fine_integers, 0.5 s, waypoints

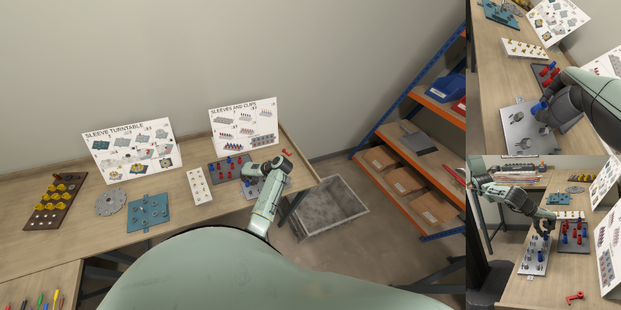R 524 -236 54, 3 3 -100, 73 68 4, 8, tips 19 38 148, 21 75 150, 8 54 76, -14 51 67. Base. Head -17 52. Camera 102 -22 884, 59 -18 -79, -29 -96 0
52367,-23634,5359,12483,28661,585,765,1906,3789,14836,2093,7500,15038,815,5429,7594,-1352,5122,6726,0,0,0,-2980,9076

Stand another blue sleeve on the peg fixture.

52839,-23539,7948,13031,28550,358,1466,1901,3237,14835,1986,8052,15039,817,5269,8449,-1347,4830,7699,5,0,-4,-2976,9077
